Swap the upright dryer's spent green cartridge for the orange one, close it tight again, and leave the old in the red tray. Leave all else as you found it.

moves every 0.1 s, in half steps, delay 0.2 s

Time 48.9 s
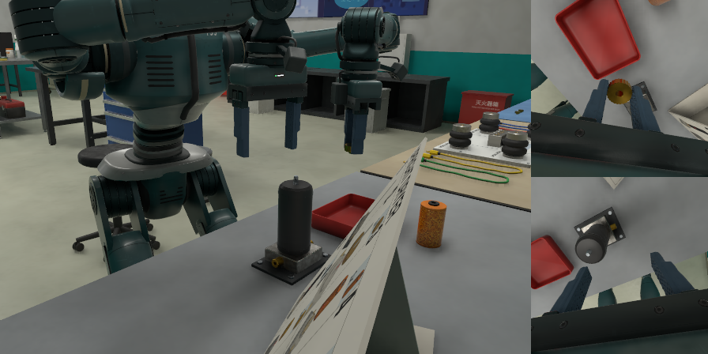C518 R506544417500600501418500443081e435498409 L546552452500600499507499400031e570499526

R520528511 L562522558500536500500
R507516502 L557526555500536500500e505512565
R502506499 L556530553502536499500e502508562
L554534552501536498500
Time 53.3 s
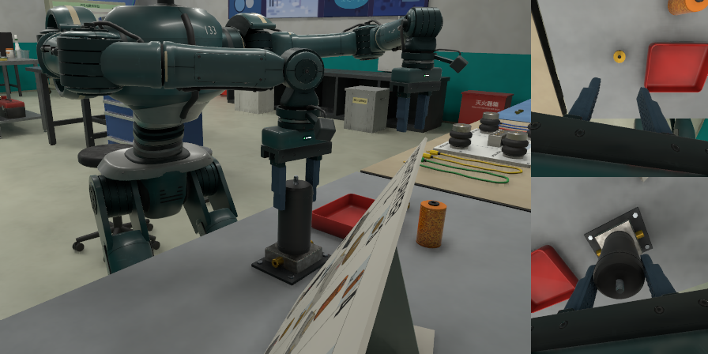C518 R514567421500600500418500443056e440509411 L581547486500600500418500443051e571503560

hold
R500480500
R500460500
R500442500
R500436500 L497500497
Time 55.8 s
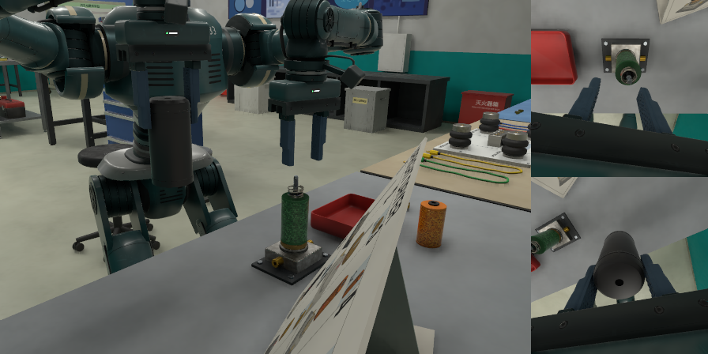C518 R466529396501600500418501443056e394493403 L515550423500600500418500443051e549498489

hold
hold
L500514500
L500528500500500500488
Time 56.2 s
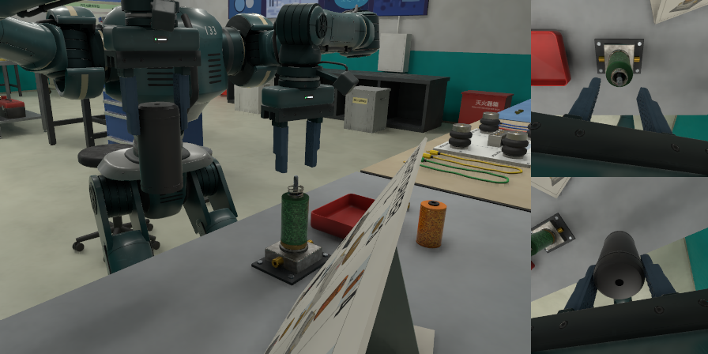C518 R465530396500600500418500443056e393494403 L514551422500600500418500443051e549499489

L500538500
L500540500
L500534500
L500526500
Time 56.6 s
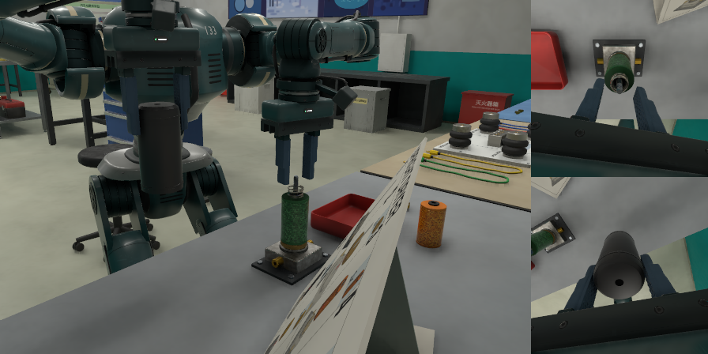C518 R465530396500600500418500443056e393494403 L514560422500600500418500443039e549502488

L500514500
hold
hold
L500500500501500502483
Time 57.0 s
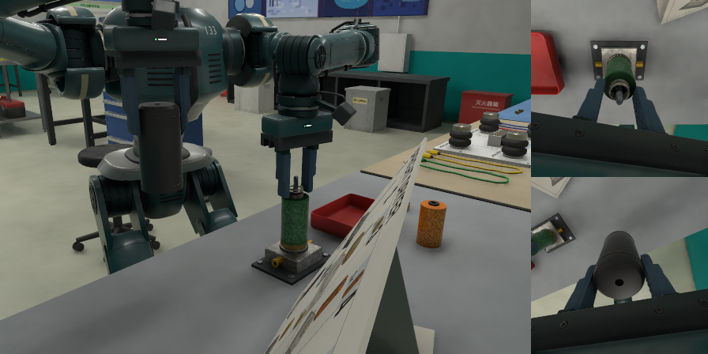C518 R465530396500600500418500443056e393493403 L514562422500600500418500443039e549504488

hold
L502500501500500500500
hold
L500500500
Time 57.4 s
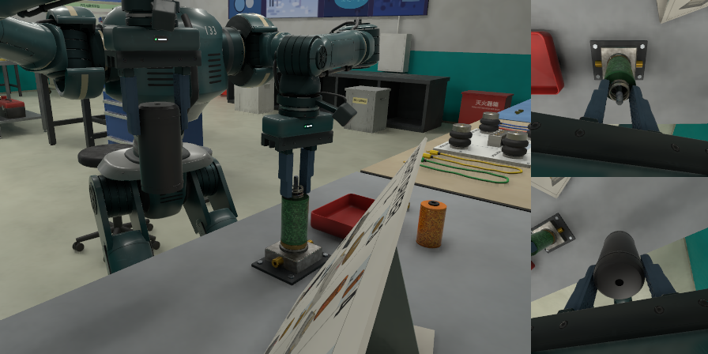C518 R465530396500600500418500443056e393493403 L514562422500600500418500443026e550504488

hold
L500500500500500500495
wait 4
L500478500
L500454500
L500440500
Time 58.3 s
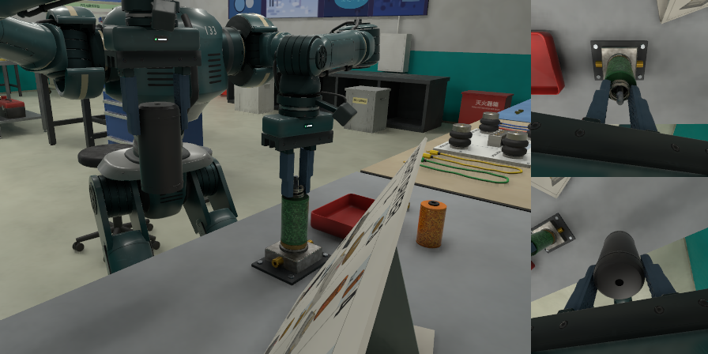C518 R465530396500600500418500443056e393494403 L514561422500600500418500443025e550503488

L504440499
L530458496
L558482492
L580512490
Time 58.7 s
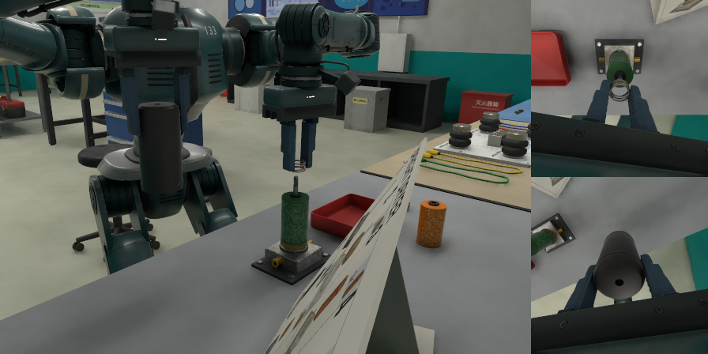C518 R465530396500600500418500443056e393493403 L517549421500600500418500443025e549498489

L586538489
L584560489
L574572490
L558584492
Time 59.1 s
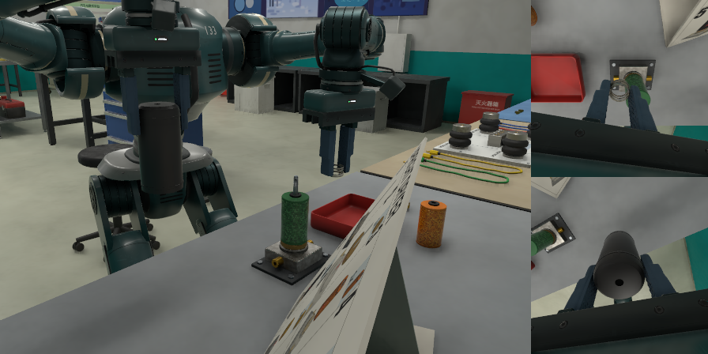C518 R465530396500600500418500443056e393494403 L534556419499600500418500443025e553502492

L544592494
L532598495
L520598497
L510588499
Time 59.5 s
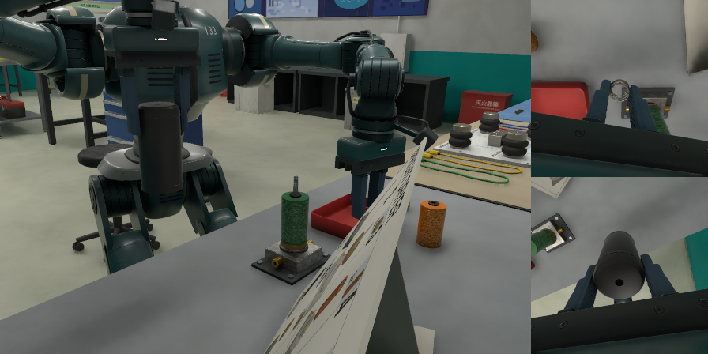C518 R465530396500600500418500443056e393493403 L545578417499600500418500443025e553512492

L504574501
L502552499
L500538500
L500520500
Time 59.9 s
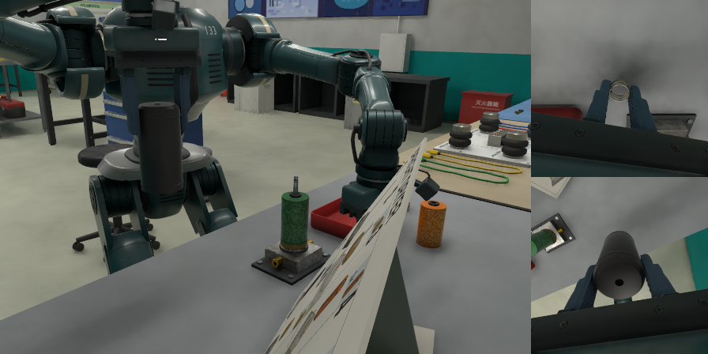C518 R465530396500600500418500443056e393493403 L546591417500600500418500443025e551521491

hold
hold
L500500500
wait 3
L500500500500500500514
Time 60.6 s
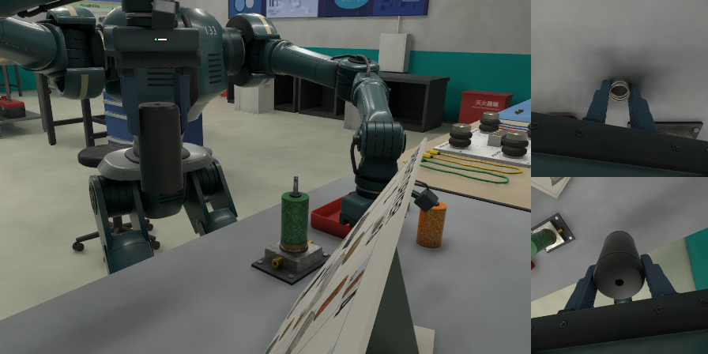C518 R465530396500600500418500443056e393494403 L546593417500600500418500443025e551522491

hold
hold
hold
hold
L500484500
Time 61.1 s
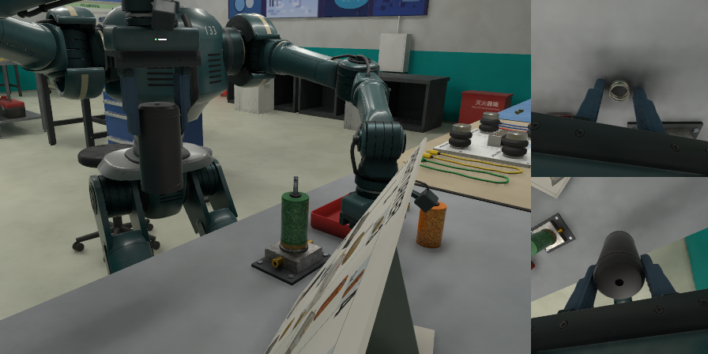C518 R465530396500600500418500443056e393494403 L546593417500600500418500443039e551522491

L498462501500500500531
L498438501
L498422501
L496410501
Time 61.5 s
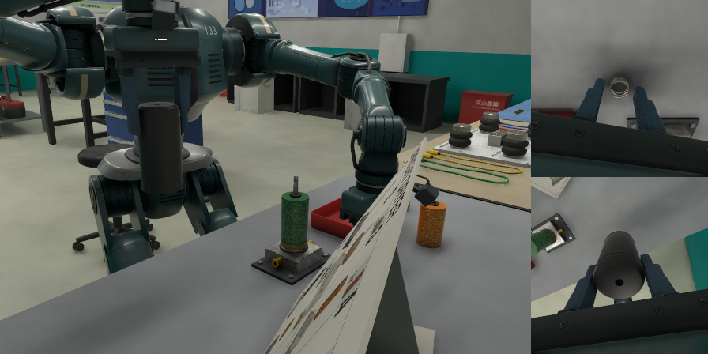C518 R465530396500600500418500443056e393493403 L546588417500600500418500443049e552518492

L490402503
L484400502
L476402503
L460410505
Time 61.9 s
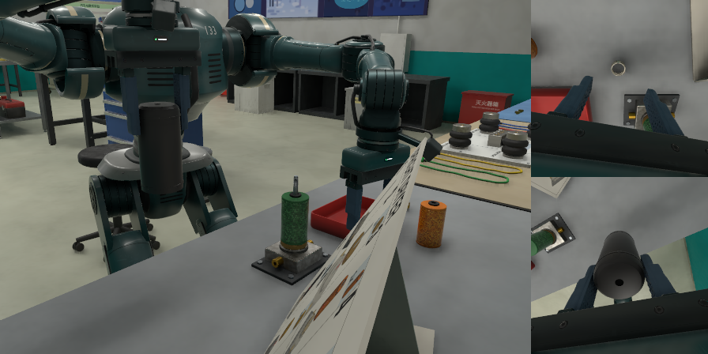C518 R465530396500600500418500443056e393494403 L544568418500600500418500443070e554508493

L444422507
L424446511
L410472512
L410500512
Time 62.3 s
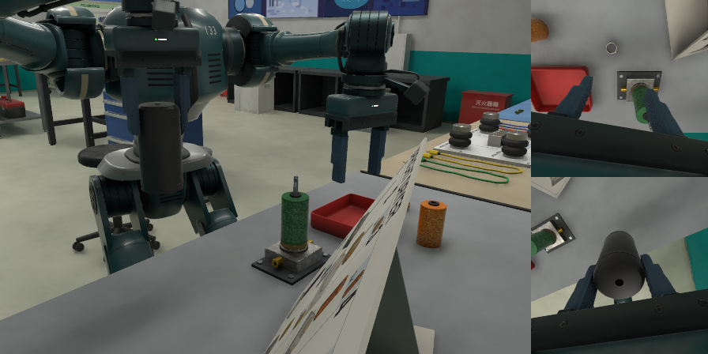C518 R465530396500600500418500443056e393493403 L535550419500600500418500443070e552500492

L416522511
L442534508
L471536502
L494524500
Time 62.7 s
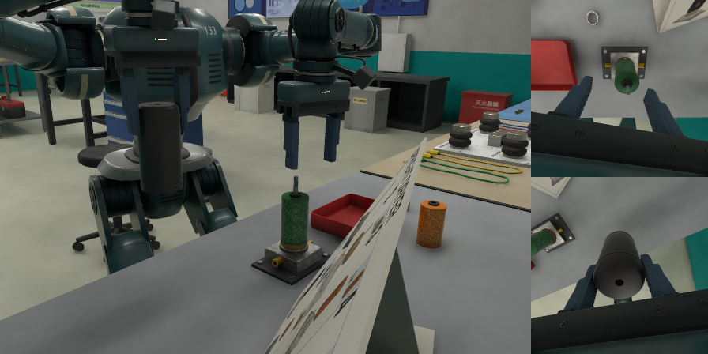C518 R465530396500600500418500443056e393494403 L516551422500600500418500443070e550501489

L498512501
hold
hold
L500518500
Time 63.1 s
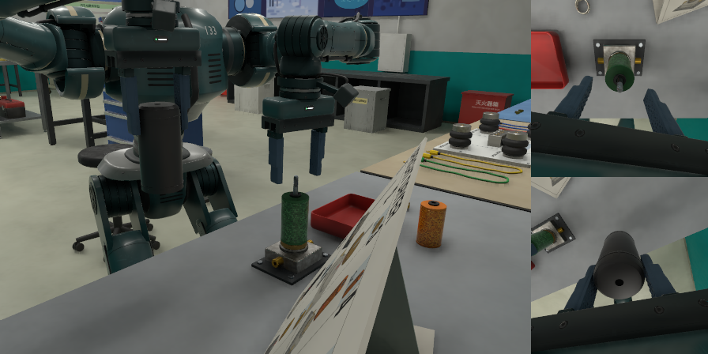C518 R465530396500600500418500443056e393493403 L514556422500600500418500443070e549502488

L500540500
L500552500
L500554500500500500488
L500548500
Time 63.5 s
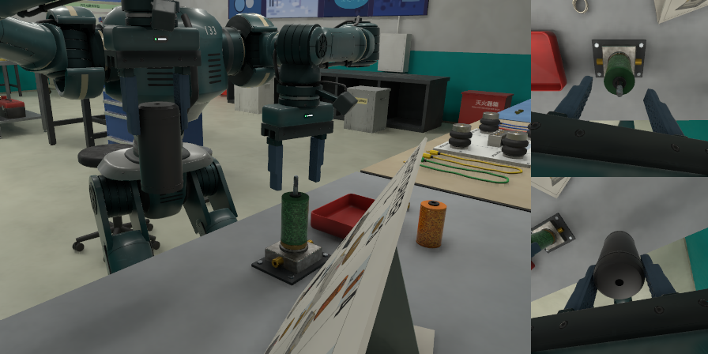C518 R465530396500600500418500443056e393494403 L514561422500600500418500443070e550506488

L500540500
L500520500
hold
L500500500
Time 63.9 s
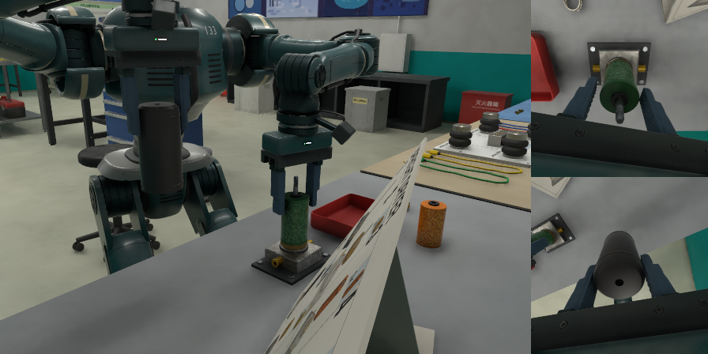C518 R465530396500600500418500443056e393493403 L514571422500600500418500443058e550510488

L500500500500500500482
hold
hold
hold
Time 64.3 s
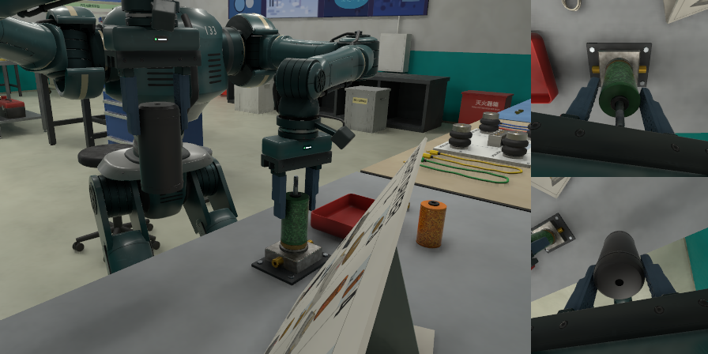C518 R465530396500600500418500443056e393493403 L514571422500600500418500443046e550510488

hold
L500500500500500500493
L500500500500500500504
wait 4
L500482500
L500462500
L500444500
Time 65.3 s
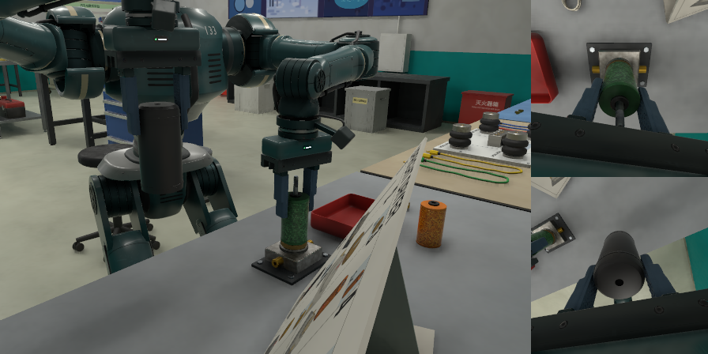C518 R465530396500600500418500443056e393494403 L514570422500600500418500443045e550509488

L500438500
L500436500
L500436500
L500436500
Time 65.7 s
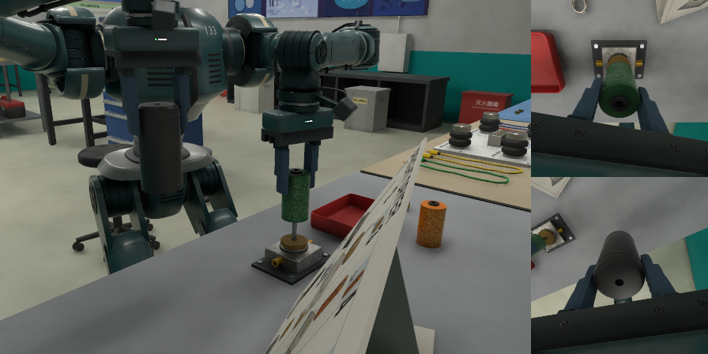C518 R465530396500600500418500443056e393493403 L514557422500600500418500443045e549503488

L501436502
L500436500e495464504
L503440503e495462505
L518450522
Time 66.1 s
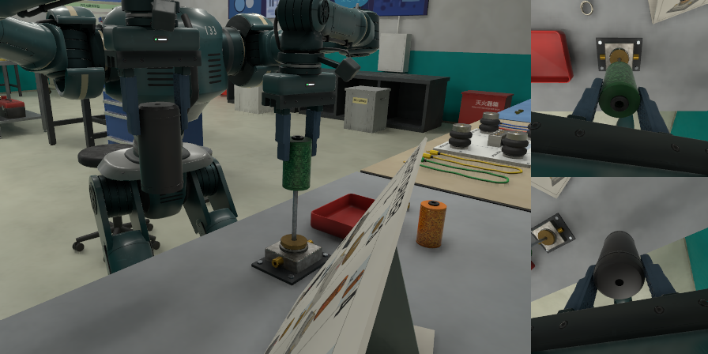C518 R465530396500600500418500443056e393493403 L514542422500600500418500443045e548496489

L539466545
L557490563
L565510571500500500500
L566524575
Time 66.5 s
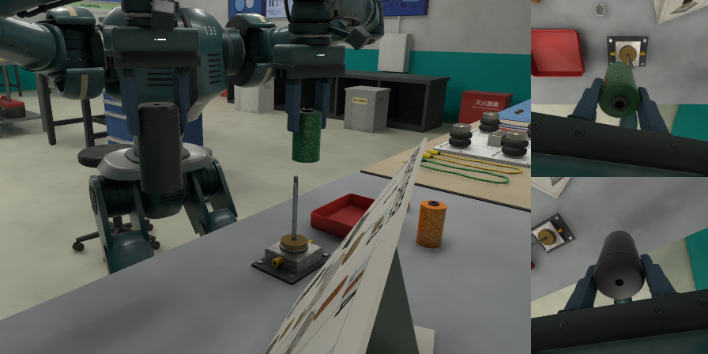C518 R465530396500600500418500443056e393494403 L522536430500600500418500443045e555492497

L566528573
L565534571
L562544568
L554556562
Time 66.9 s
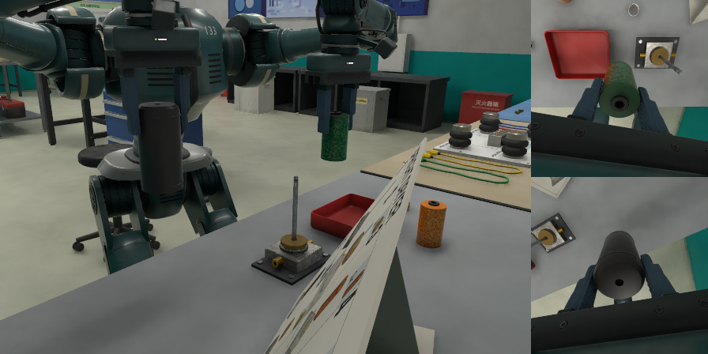C518 R465530396500600500418500443056e393494403 L536542446500600500418499443045e566497514

L548566555
L538576541e514526550
L526580526
L512566513
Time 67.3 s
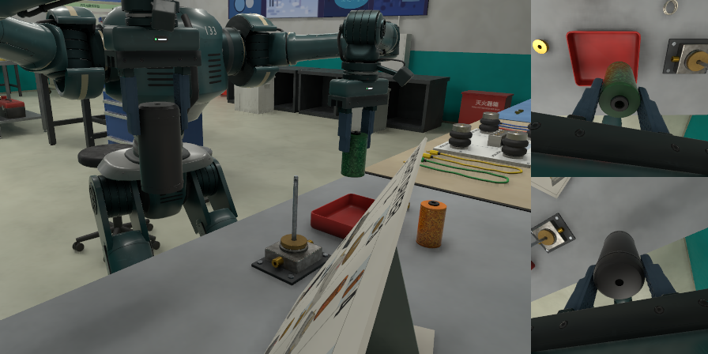C518 R465530396500600500418500443056e393494403 L546556457499600500418499443045e571504529

L504546507
L501522502
L500506500
hold
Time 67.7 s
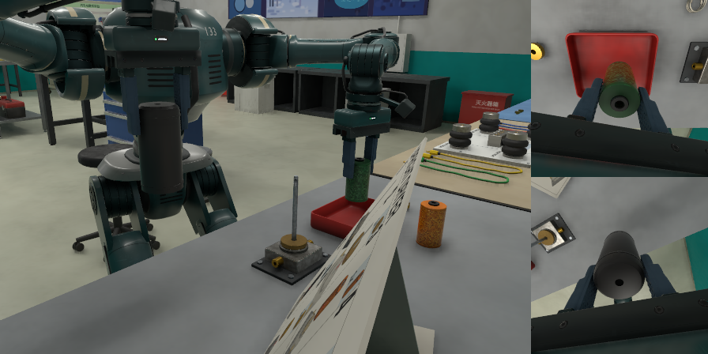C518 R465530396500600500418500443056e393494403 L548567459499600500418500443045e572508531

hold
L500520500499500498500
L500540500
L500552500
L499552498
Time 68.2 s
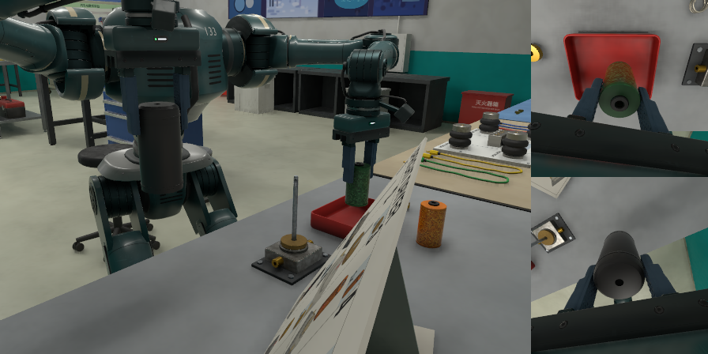C518 R465530396500600500418500443056e393494403 L548571459500600500418500443045e572510531

L500544500
L500532500
L500516500
hold
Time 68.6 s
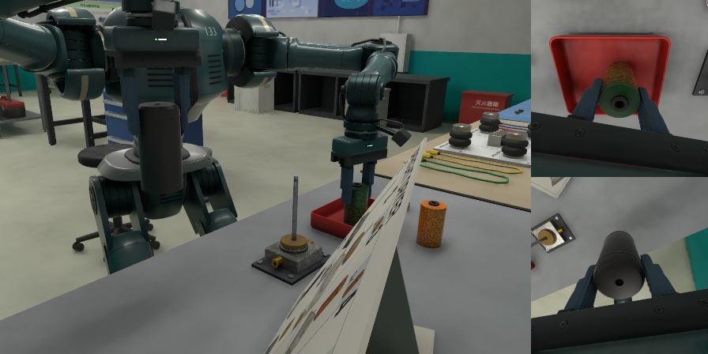C518 R465530396500600500418500443056e393494403 L548581459500600500418500443045e572514530

hold
L500500500
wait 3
L500500500500500500514
L500500500500500500513
hold
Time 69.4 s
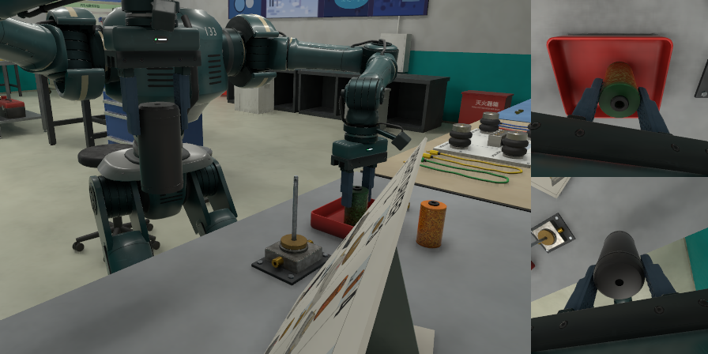C518 R465530396500600500418500443056e393494403 L548581459500600500418500443046e572514530

hold
L500494500
L500478500
L500462500
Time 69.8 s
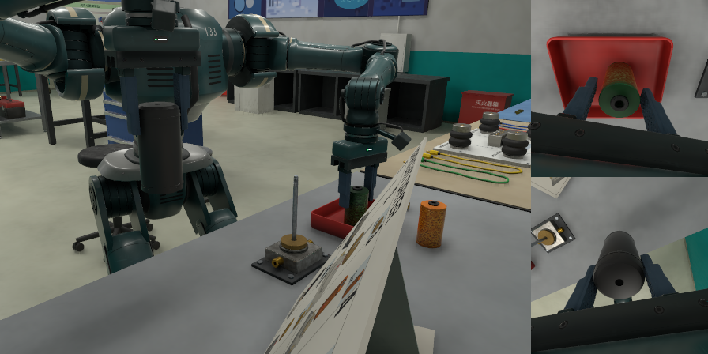C518 R465530396500600500418500443056e393494403 L548581459500600500418500443058e572514530

L498450501
L506444498500500500512
L524440489
L546446477
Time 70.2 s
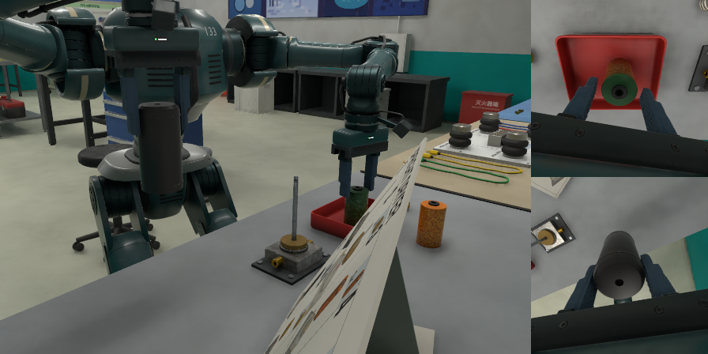C518 R465530396500600500418500443056e393494403 L548572459500600500418500443058e572510531

L567462463
L581480455
L589496453
L587508453500500500500
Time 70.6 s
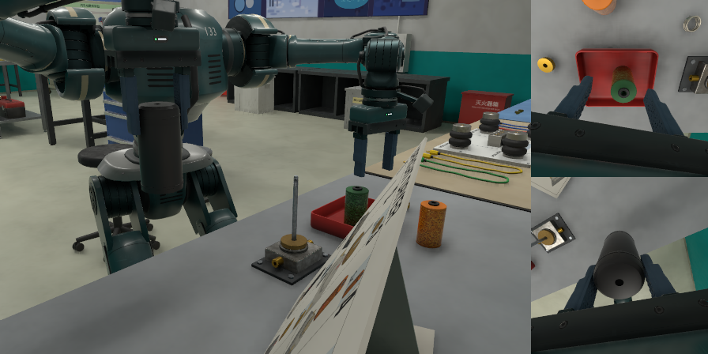C518 R465530396500600500418500443056e393494403 L562562452500600500418500443070e571507527

L579520455
L565530463
L540536479
L518534491
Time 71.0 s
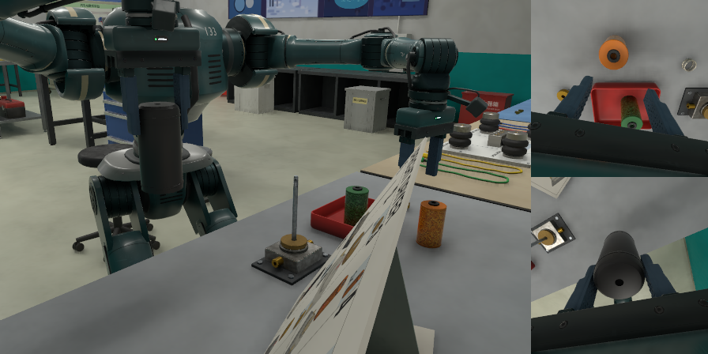C518 R465530396500600500418500443056e393494403 L577564443499600500418500443070e568509517

L506520498
hold
L500502500
hold
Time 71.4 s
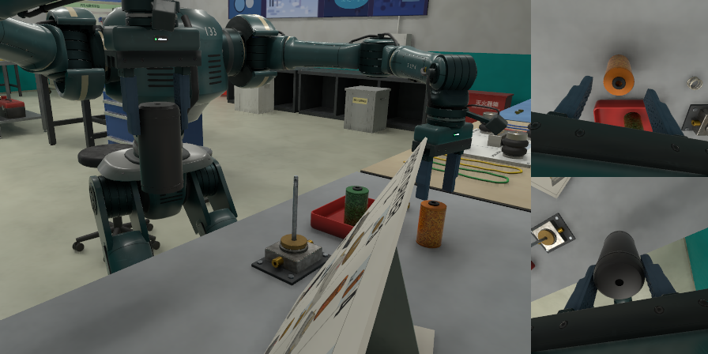C518 R465530396500600500418500443056e393494403 L581570442500600500418500443070e568511516

L500506500
L500520500
L500536500
L501544502
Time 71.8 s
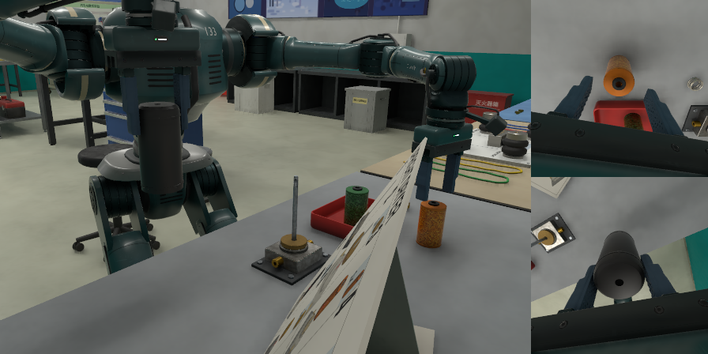C518 R465530396500600500418500443056e393494403 L581571441500600500418500443070e568512516

L501542502500500500488
L501536502
L500526500
L500514500
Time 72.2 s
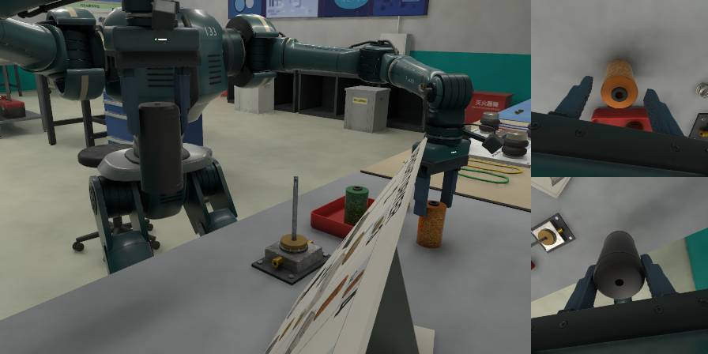C518 R465530396500600500418500443056e393494403 L581580442500600500418500443058e567516515

hold
hold
L500500500500500500482
hold
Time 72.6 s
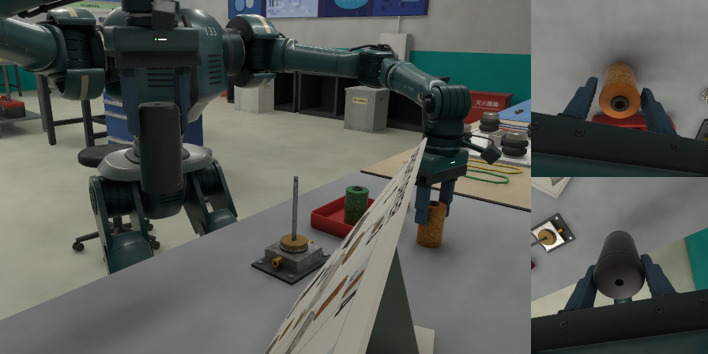C518 R465530396500600500418500443056e393494403 L581582442500600500418500443058e567517515

hold
hold
hold
L500500500500500500493
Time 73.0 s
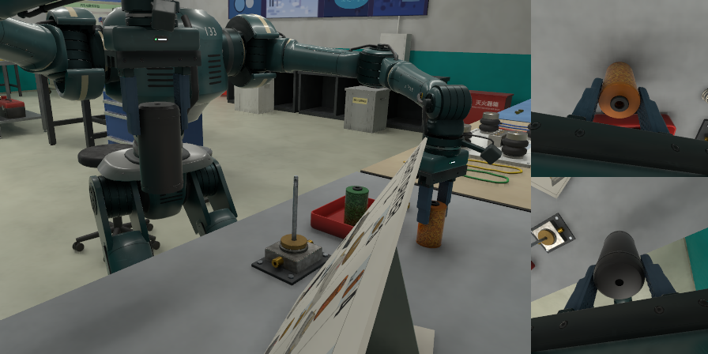C518 R465530396500600500418500443056e393494403 L581582442500600500418500443045e567517515

L500500500500500500504
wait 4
L500484500
L500466500
L500450500e503470503
L498444501
L498428499
L493414498
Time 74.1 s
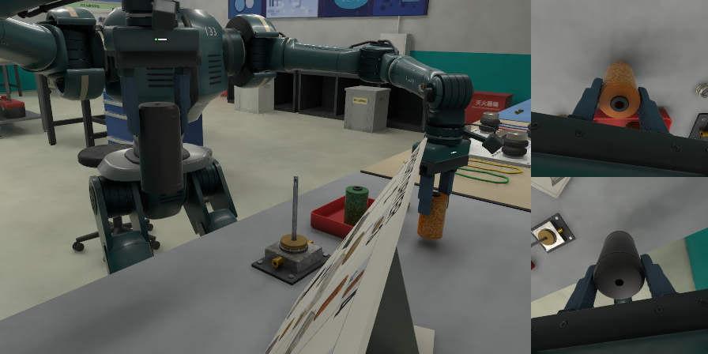C518 R465530396500600500418500443056e393494403 L581575442500600500418500443045e568512516

L484400494
L471398493
L455402488
L441412483
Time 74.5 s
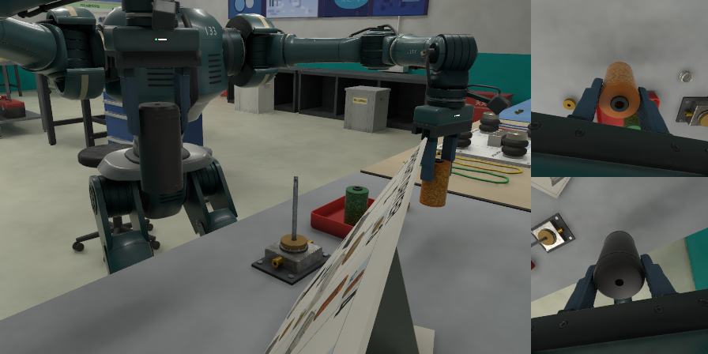C518 R465530396500600500418500443056e393494403 L577553441500600500418500443045e567503515

L425428477
L413444472
L405464470
L400478469
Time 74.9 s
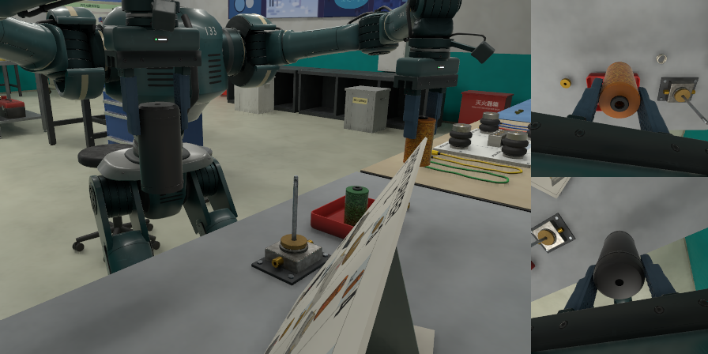C518 R465530396500600500418500443056e393494403 L564538437500600500418500443045e564496510

L396488469
L393496467
L395500467e464490454
L395504467e459490451
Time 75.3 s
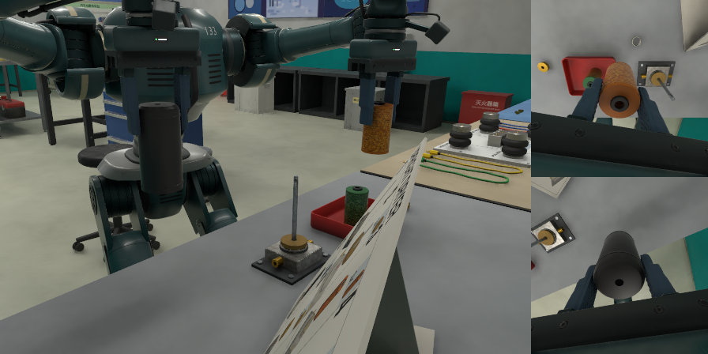C518 R465530396500600500418500443056e393494403 L543534430501600500418501443045e558494501

L400510469e458494452
L407520472
L437528482
L468530490
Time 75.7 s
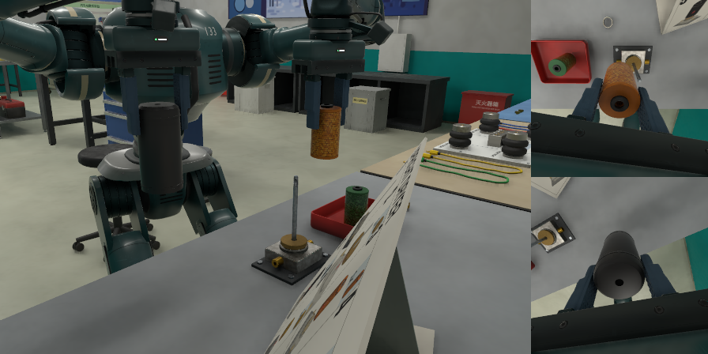C518 R465530396500600500418500443056e393494403 L521536423501600500418501443045e549493490

L491520496
hold
hold
hold
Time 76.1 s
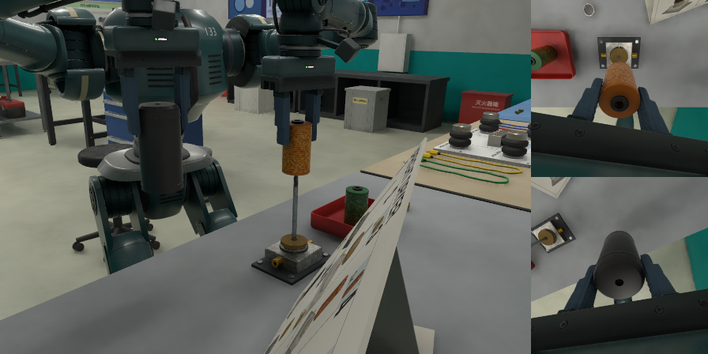C518 R465530396500600500418500443056e393494403 L514541421500600500418500443045e548495488

L500500500
L500502500
L499506502
L501508502
L500510500
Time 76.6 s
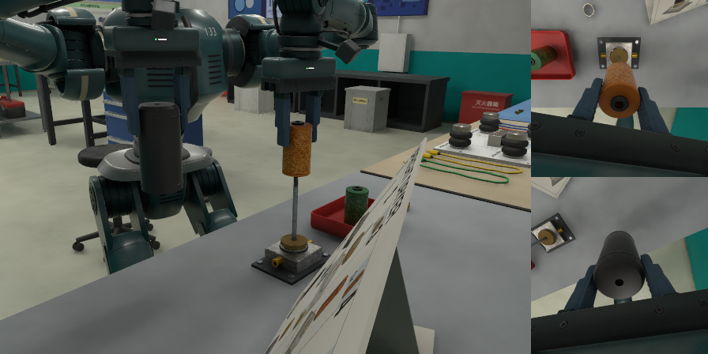C518 R465530396500600500418500443056e393494403 L514541422500600500418500443045e548495488

L500510500
L500510500
hold
hold
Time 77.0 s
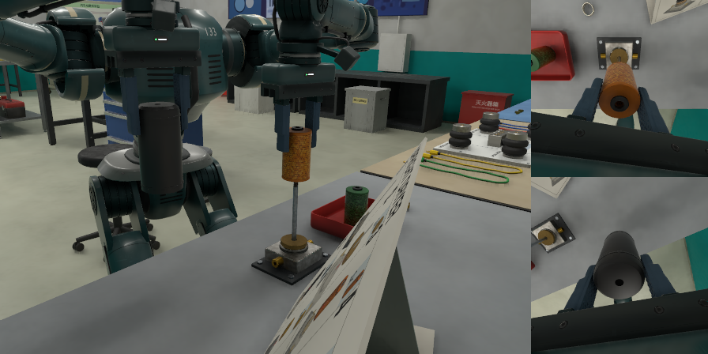C518 R465530396500600500418500443056e393494403 L514543421500600500418500443045e548496488

hold
L498520501
L500542500
L500556500
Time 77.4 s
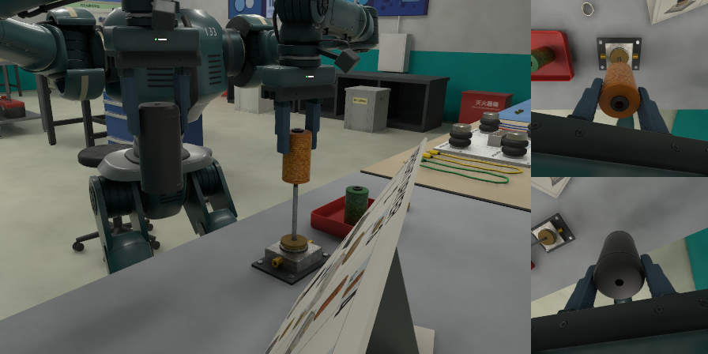C518 R465530396500600500418500443056e393494403 L514545422500600500418500443045e548497488

L500560500501500502500
L500564500
L500564500
L500556500
